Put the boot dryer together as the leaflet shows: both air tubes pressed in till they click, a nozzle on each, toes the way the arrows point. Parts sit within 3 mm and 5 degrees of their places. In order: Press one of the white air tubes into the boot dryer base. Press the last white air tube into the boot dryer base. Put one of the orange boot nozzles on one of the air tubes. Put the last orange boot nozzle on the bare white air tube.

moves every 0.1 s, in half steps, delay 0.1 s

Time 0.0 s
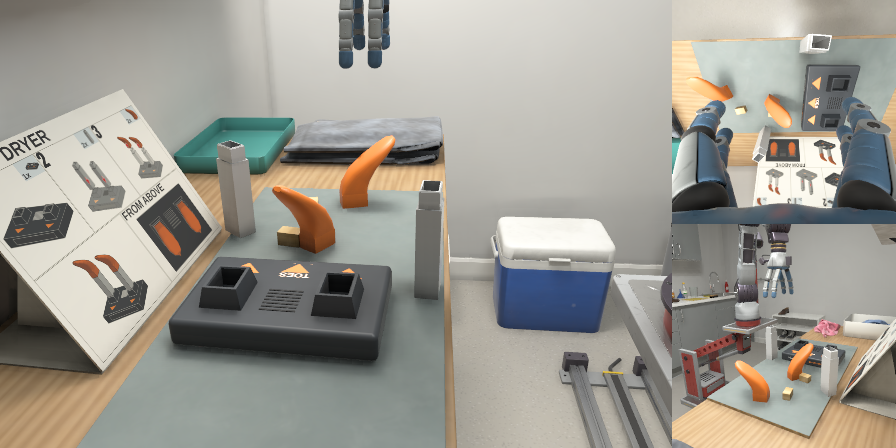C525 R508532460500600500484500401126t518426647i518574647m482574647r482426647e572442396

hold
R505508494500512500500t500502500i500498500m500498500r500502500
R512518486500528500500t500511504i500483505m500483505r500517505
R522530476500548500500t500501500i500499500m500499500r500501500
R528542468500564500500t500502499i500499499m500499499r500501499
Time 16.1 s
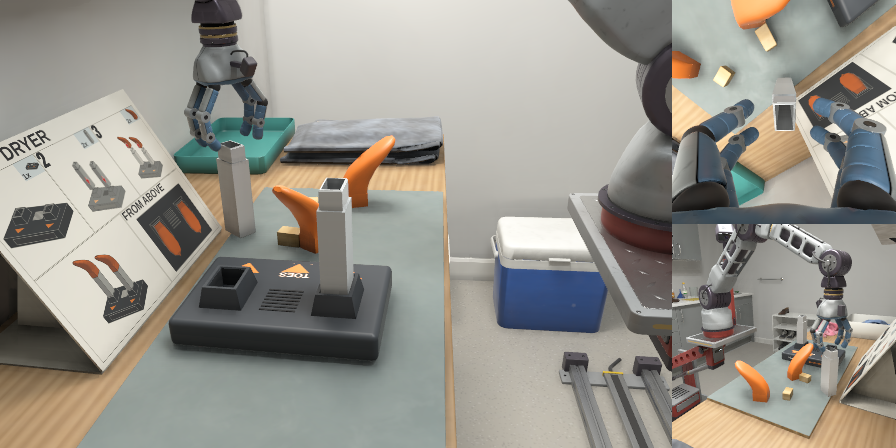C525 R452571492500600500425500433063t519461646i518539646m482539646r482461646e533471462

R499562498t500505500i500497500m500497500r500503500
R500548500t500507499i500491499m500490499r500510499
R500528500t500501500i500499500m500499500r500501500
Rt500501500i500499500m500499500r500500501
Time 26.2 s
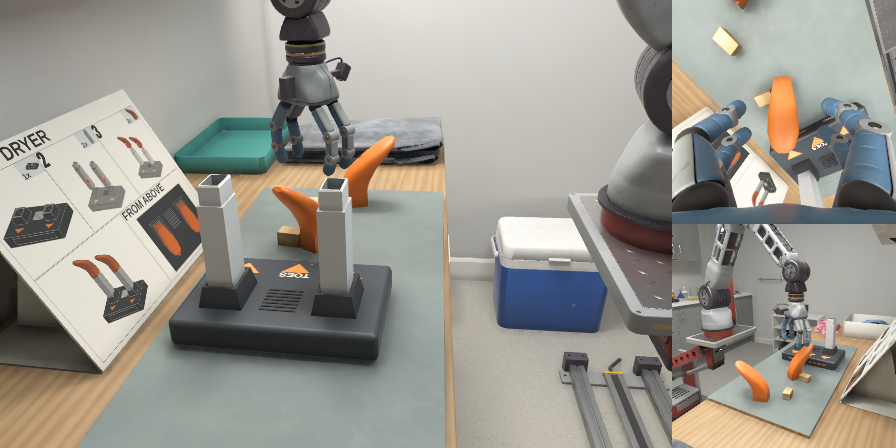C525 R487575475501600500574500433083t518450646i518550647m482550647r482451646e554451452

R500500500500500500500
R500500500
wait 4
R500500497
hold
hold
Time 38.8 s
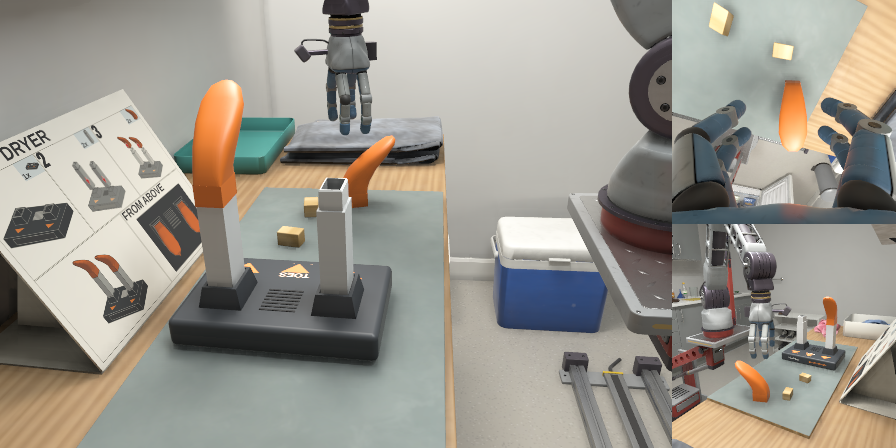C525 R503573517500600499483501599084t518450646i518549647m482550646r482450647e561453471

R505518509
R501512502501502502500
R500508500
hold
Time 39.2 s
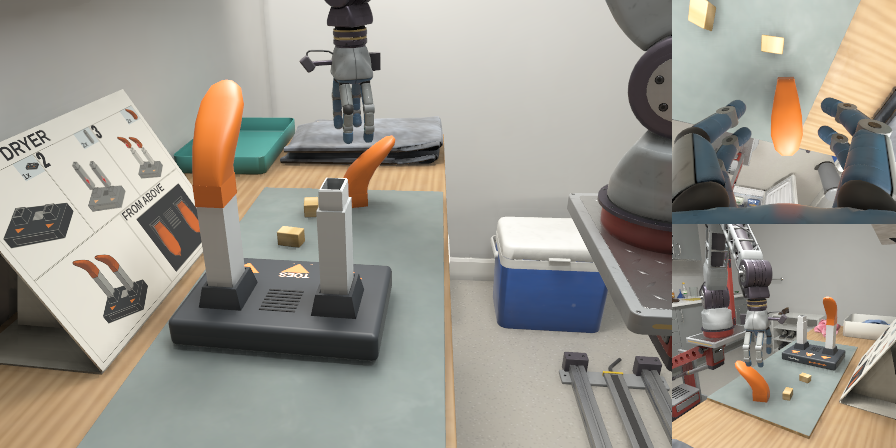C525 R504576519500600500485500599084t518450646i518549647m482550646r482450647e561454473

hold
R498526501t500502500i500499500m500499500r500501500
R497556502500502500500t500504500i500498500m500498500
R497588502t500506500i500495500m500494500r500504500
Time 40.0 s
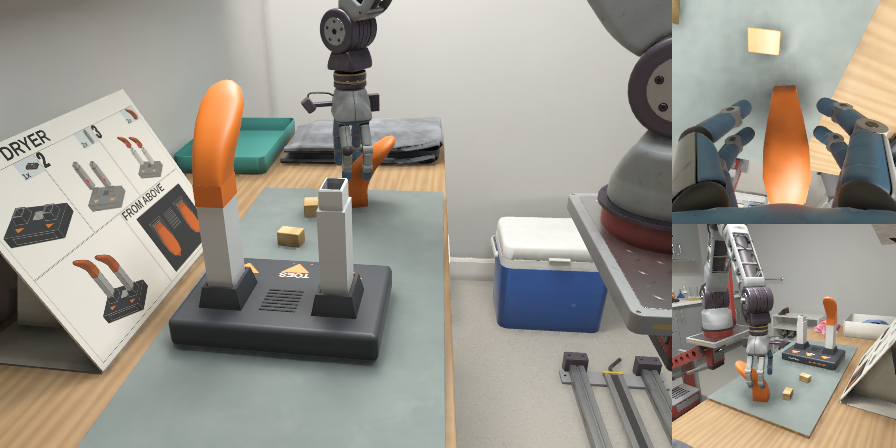C525 R504597520500600500486500599070t518458646i518544647m482544646r482456647e552464480

R500556500t500503500i500495500m500495500r500505500
R500530500i500495500m500495500r500505500
Rt500503500i500495500m500495500r500504500
Rt500511499i500485498m500485498r500515498
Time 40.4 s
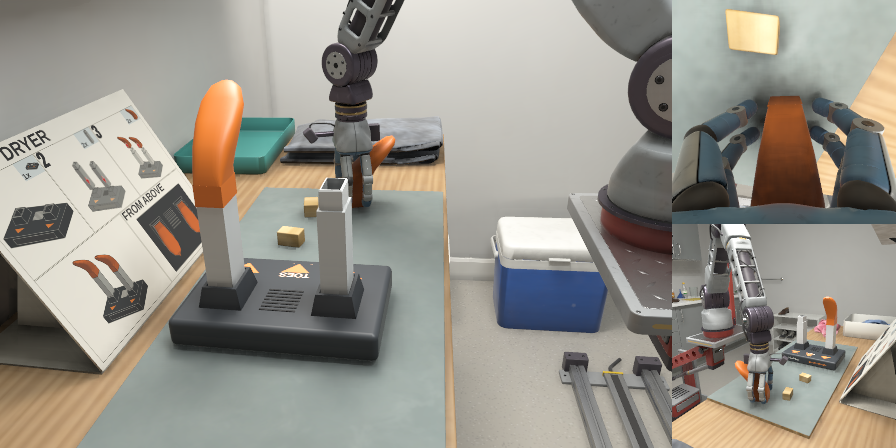C525 R504609520500600500486500599059t518463646i518539647m482538646r482462647e547471484

Rt500502500i500498500m500498500r500503500
Rt500502500i500498500m500498500r500503500
Rt500503501i500498501m500498501r500502501
Rt500504500r500505500
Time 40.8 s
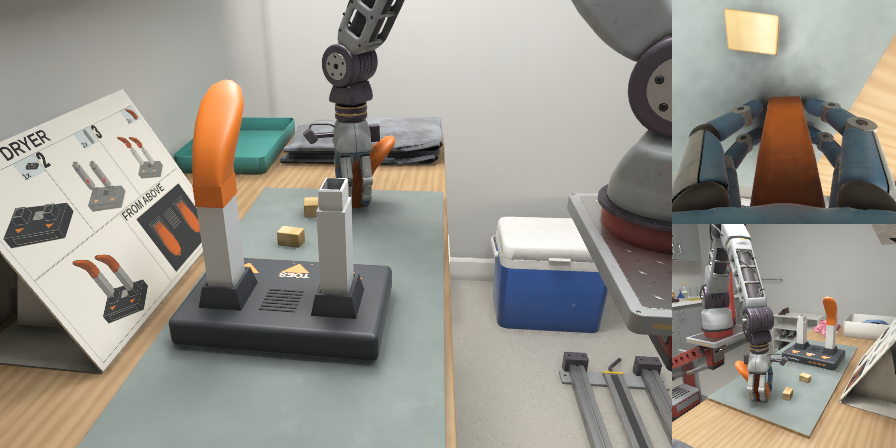C525 R504609520500600500486500599048t518468646i518532646m482532646r482469646e547471484

Rt500504500i500495500r500505500
Rt500505500i500495500m500495500r500505500
Ri500495500m500495500r500505500
Rt500504500i500495500m500495500r500505500
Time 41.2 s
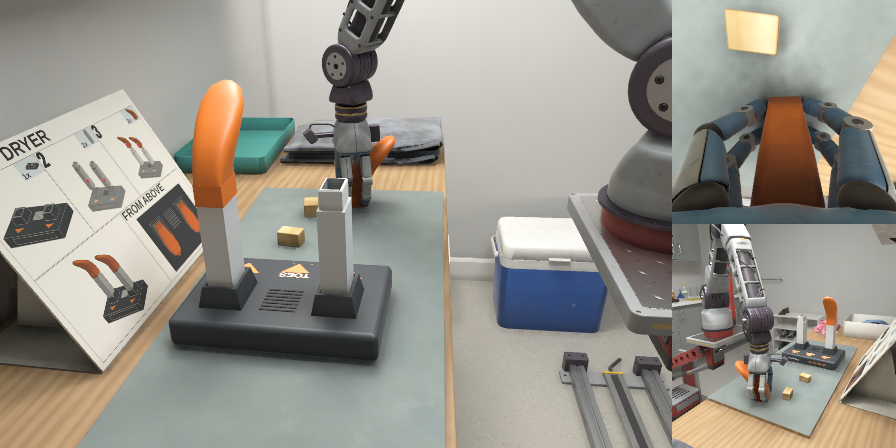C525 R504609520500600500486500599038t518474646i518527647m482527646r482474647e547471484

Rt500501500i500499500m500499500r500501500
Rt500509497i500486496m500486496r500514496
Rt500518494i500474490m500474490r500526490
Rt500523490i500467485m500467485r500533484
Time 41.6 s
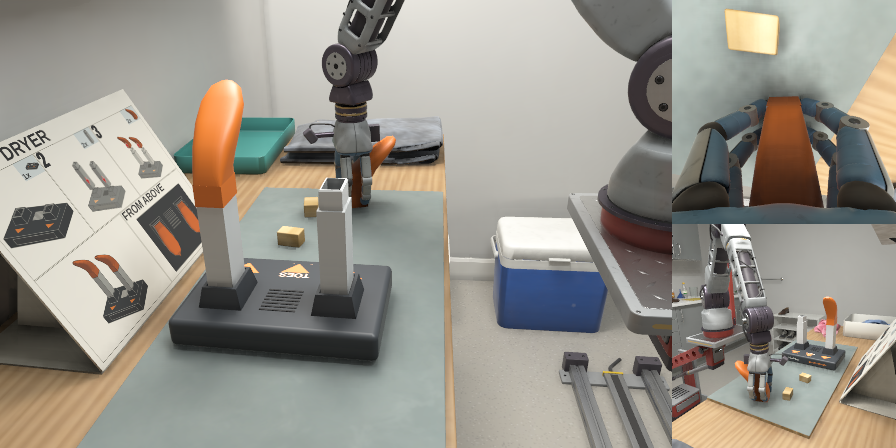C525 R504609520500600500486500599031t518477646i518524646m482524646r482477647e547471484

R500496500t500522491r500532485
R500474500i500469486m500469486
R500450500
R500438500
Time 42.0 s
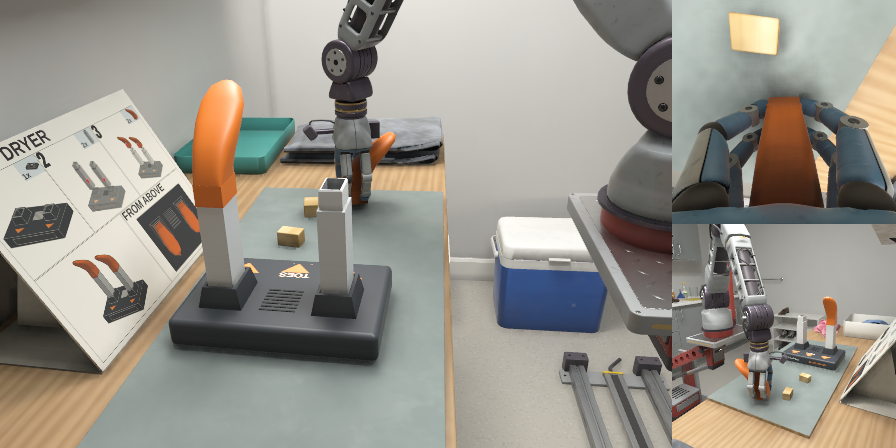C525 R504606520499600500486500599030t518478646i518523646m482524646r482478646e548470484

R500446500
R500466500
hold
hold
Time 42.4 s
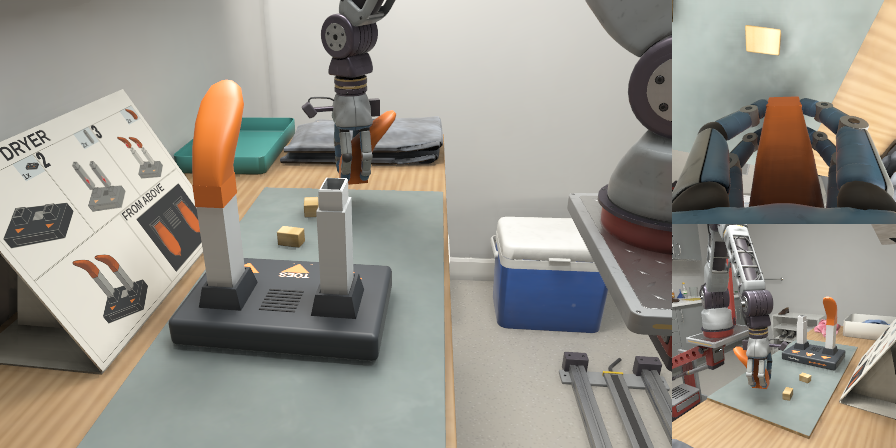C525 R504597520499600500486500599030t518478646i518523646m482524646r482478646e552464480

hold
R497490480500494500500
R496478455500486500500
R495464428500476500500
R494460411499470498500
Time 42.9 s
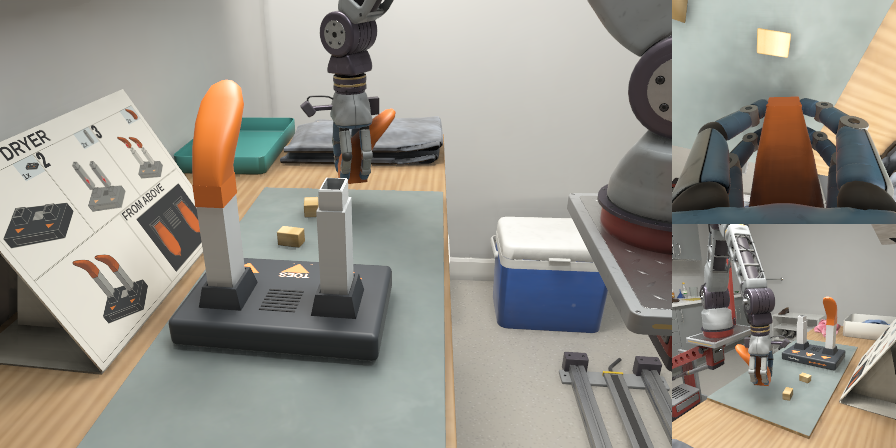C525 R503595516499600500482500598030t518478646i518523646m482524646r482478646e553462477

R492452398499466498500
R491450393500464500500
R493448392500464500500
R491450393499464498500
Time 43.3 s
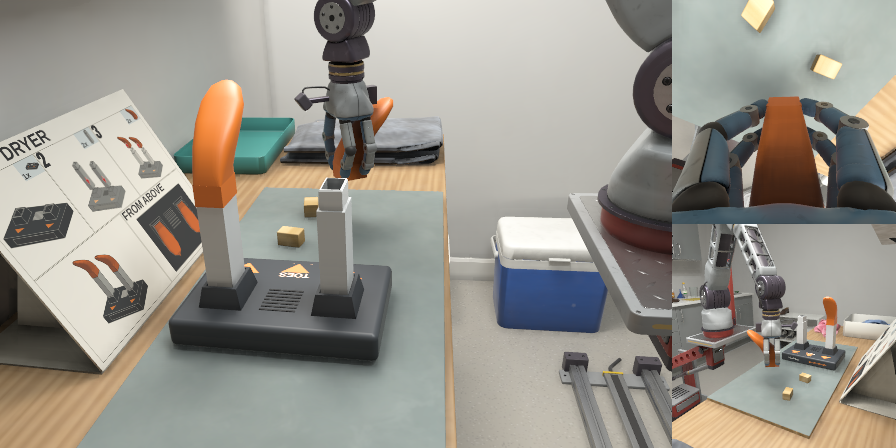C525 R502586496500600500460500592030t518478646i518523646m482524646r482478646e557453464

R491450393499464498500
R493450392497464500500
R493450392498464501500
R491450393497464500500
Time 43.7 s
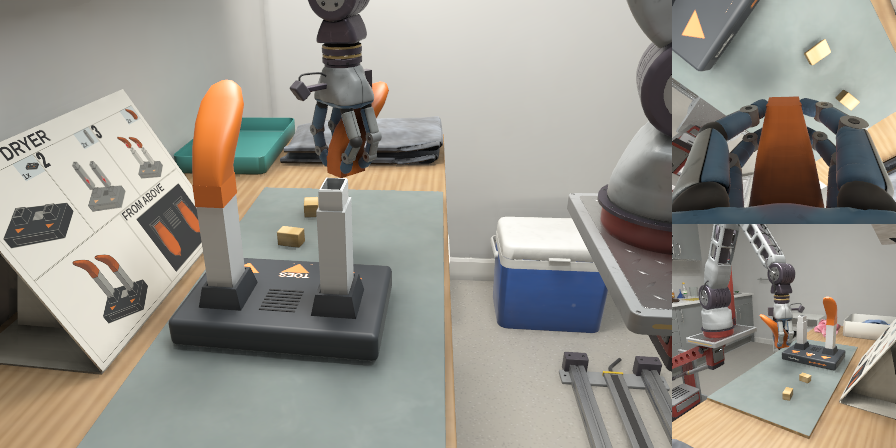C525 R500575474500600500438500578030t518478646i518523646m482524646r482478646e563446450

R491450393499464498500
R491450393499464498500
R491450393498464501500
R491450393498464501500
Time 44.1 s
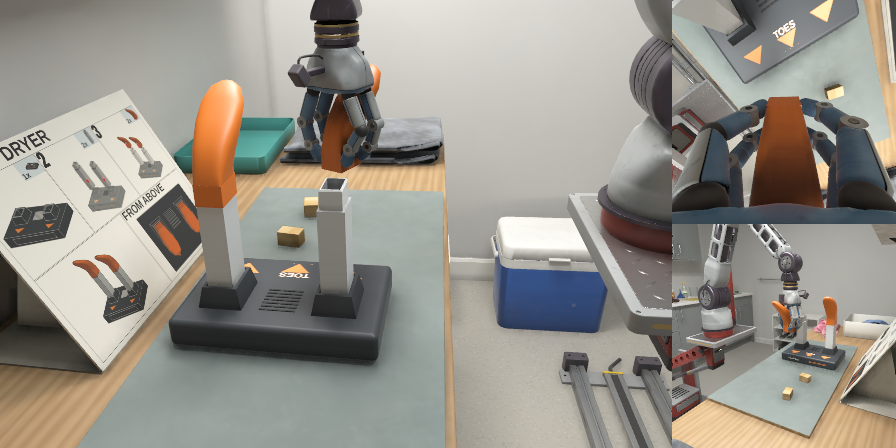C525 R499565452500600500420500560030t518478646i518523646m482524646r482478646e570442440

R491452393499466498500
R491454396499466498500
R493458402497468500500
R493462409498470501500
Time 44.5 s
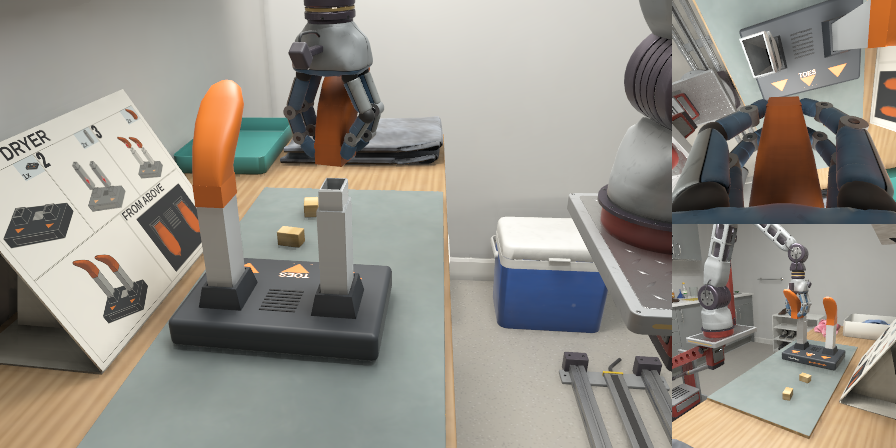C525 R497555430500600500408500538030t518478646i518523646m482524646r482478646e575440432

R493476432498478501500
R496490455499484498500
R497502477499492498500
R497508487500496500500
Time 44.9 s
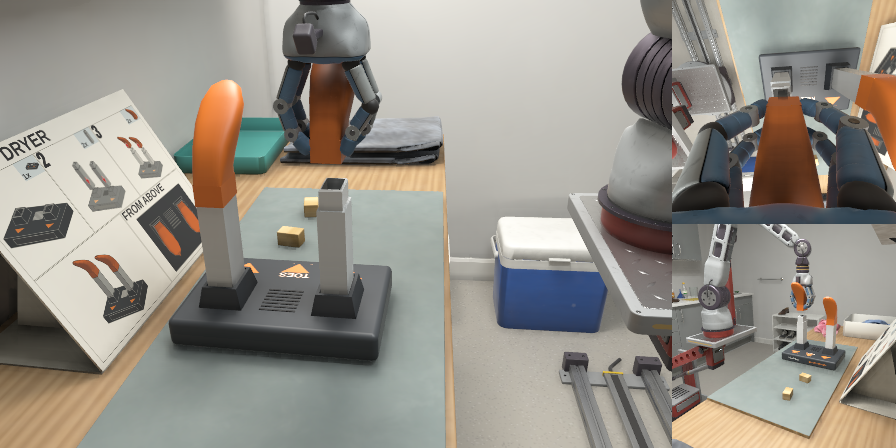C525 R496550416500600500402500522030t518478646i518523646m482524646r482478646e576440428

R501508494498498501500
R500506497
R500504500
hold
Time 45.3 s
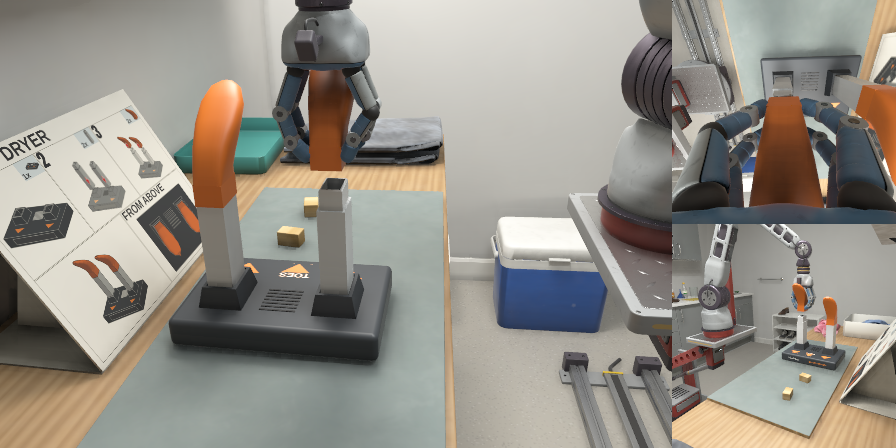C525 R496551414500600499402500520030t518478646i518523646m482524646r482478646e575440428

hold
hold
R503512500503498500500
R505524504506498501500
R504530502
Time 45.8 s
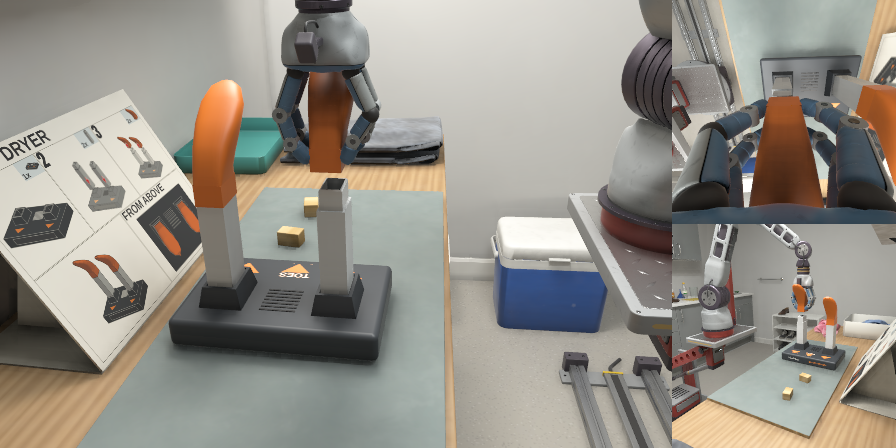C525 R496553414499600500402499519030t518478646i518523646m482524646r482478646e574440427

R501526502
R500522500
R500522500
R500526500
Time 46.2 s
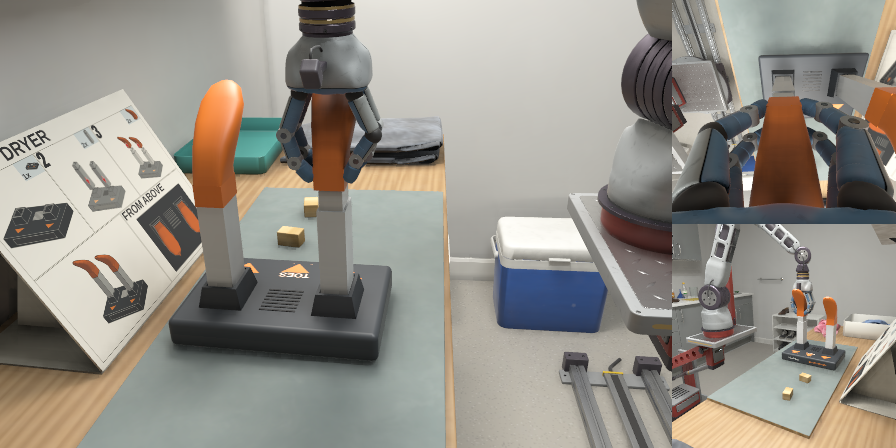C525 R496558414499600502402499519030t518478646i518523646m482524646r482478646e572441427

R500530500
R500532500
R500532500
R500520500
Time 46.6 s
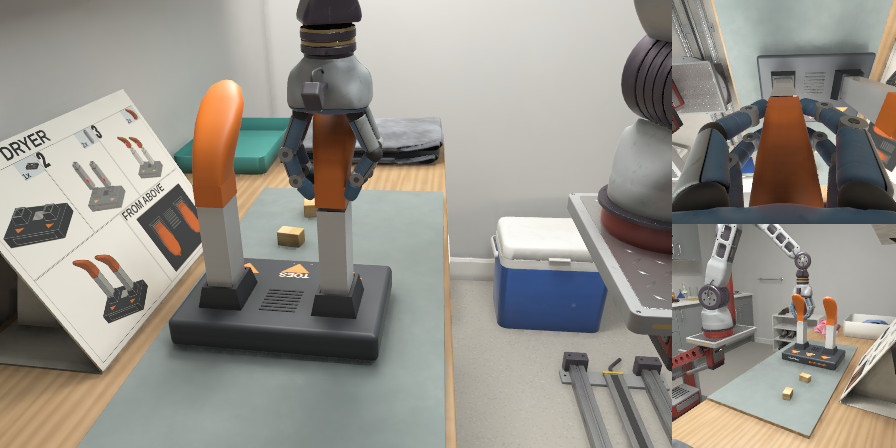C525 R496564414499600502402499519030t518478646i518523646m482523646r482478646e569442426

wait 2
R501516502t500511497i500483495m500483495r500517495
Rt500501500i500499500m500499500r500501500
Rt500499500i500501500m500501500r500499500
hold
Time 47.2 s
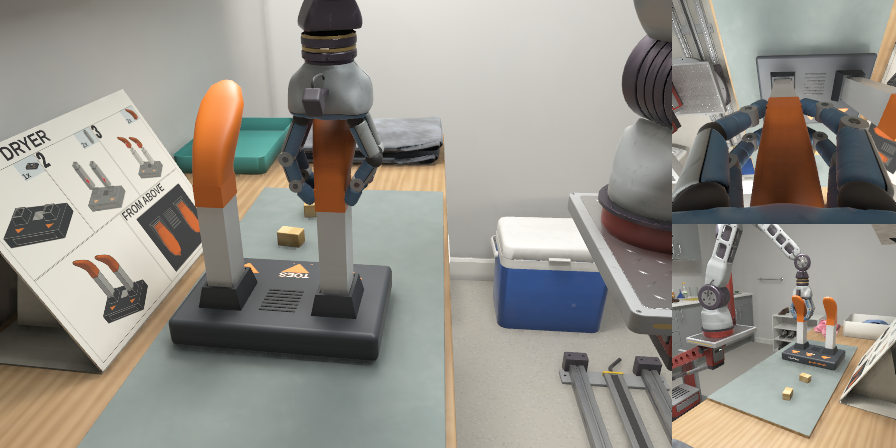C525 R496565414499600501402499519031t518477646i518524646m482524646r482477646e569442426

Rt500499500
Ri500501500m500501500r500499500
Rt500495500i500504500m500504500r500495500
Rt500490500i500509500m500509500r500489500
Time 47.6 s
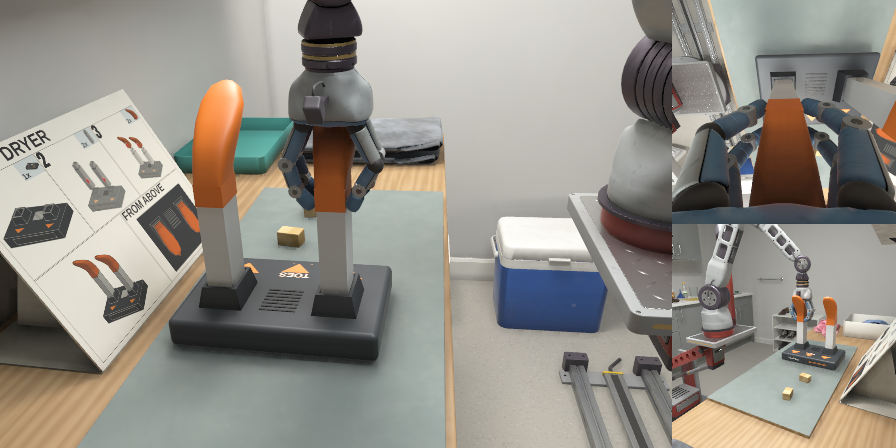C525 R496566414499600502402499519035t518475646i518526646m482526646r482475646e568443426

Rt500488500i500512500m500512500r500488500
Rt500490500i500511500m500511500r500489500
hold
hold
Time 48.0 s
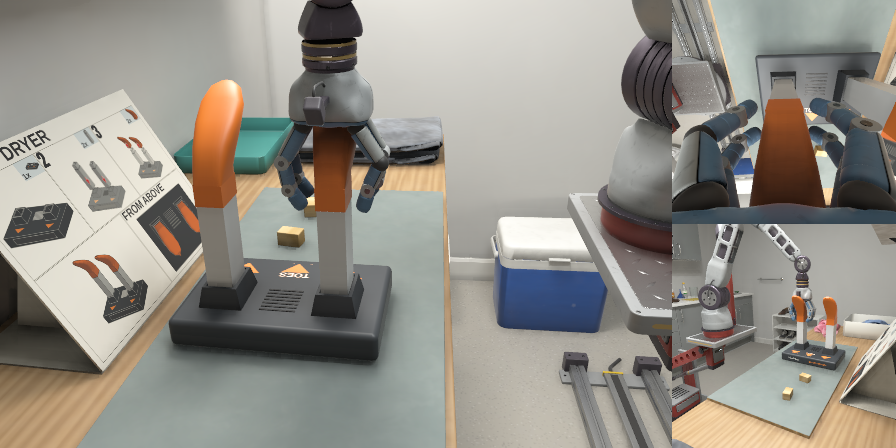C525 R496567414499600502402499519060t518462646i518538646m482538646r482463646e568443426

hold
hold
R499486498t500497500i500503500m500503500r500497500
R500462497
R501434489t500497500r500497500
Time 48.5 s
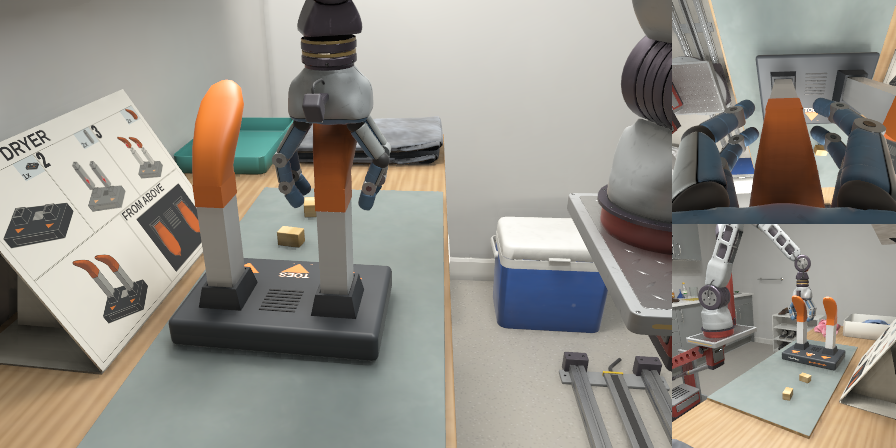C525 R496563414499600502402499519067t518459646i518542646m482542646r482459646e570442426

R505416474t500495500i500505500m500505500r500495500
R508420445t500497500i500503500m500503500r500497500
R515440415499500498500t500495500i500505500m500505500r500495500
R517466394t500498500i500502500m500502500r500498500
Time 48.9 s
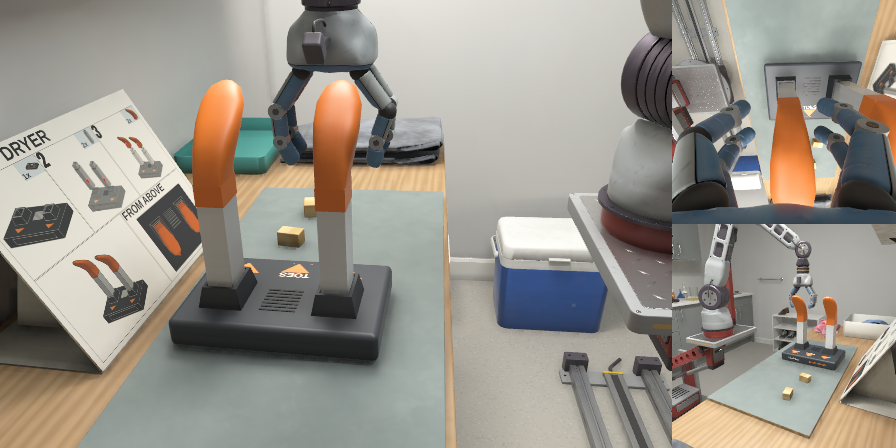C525 R498549406499600502402499519074t518455646i518545646m482545646r482455646e577440426

R519486387t500496500i500504500m500504500r500495500
R515502402497500500500t500498500i500502500m500502500r500498500
R512516430496500498500t500495500i500505500m500505500r500495500
R505518461t500493500i500507500m500507500r500493500
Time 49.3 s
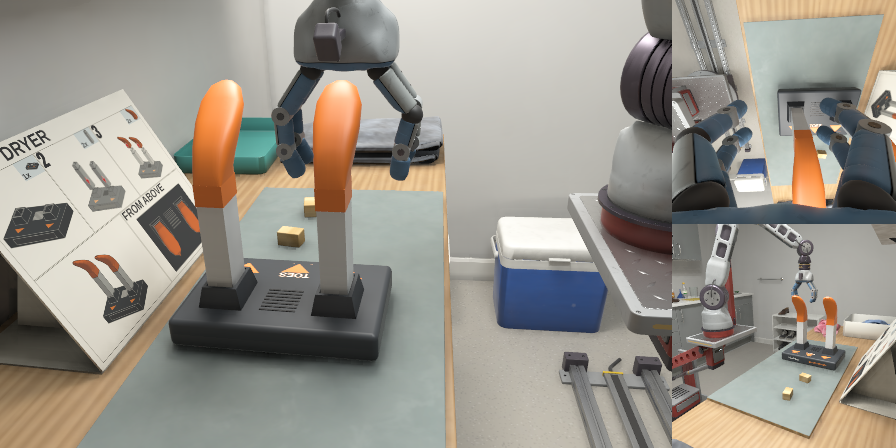C525 R501547386500600501402500519081t519451646i518548646m482548646r482452646e578440420

R502512483t500491500i500509500m500509500r500491500
hold
hold
hold
